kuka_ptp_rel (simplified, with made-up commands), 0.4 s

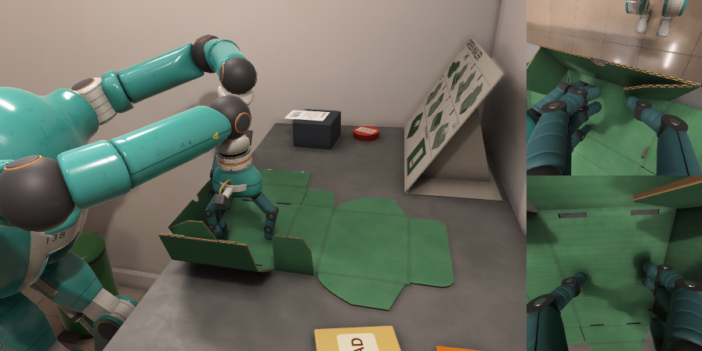R joints 125 44 -77 77 102 -88 -119, 575 -23 870, -2 11 -99, -100 0 2, 79, tips 0 -49 146, 12 48 147, -12 48 147. L joints 130 61 -84 95 121 -73 -22, 515 41 911, -9 -37 -93, -17 92 -35, 34, tips 0 26 146, 12 -25 147, -12 -26 146. Torso joints 330. Base. Camera 829 -660 1321, -28 85 -44, 96 28 -7

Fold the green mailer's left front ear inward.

R: PTP_REL {A1 0.02, A2 -0.15, A3 0.00, A4 -0.11, A5 -0.02, A6 -0.01, A7 0.04}
R: GRIP(82.1)
R: SET_thumb({thumb_x 0.0, thumb_y -1.5, thumb_z -0.6})
R: SET_index({index_x 0.0, index_y 0.1, index_z -1.1})
L: PTP_REL {A1 -0.06, A2 -0.04, A3 -0.01, A4 0.22, A5 -0.10, A6 0.17, A7 0.20}
L: GRIP(35.2)
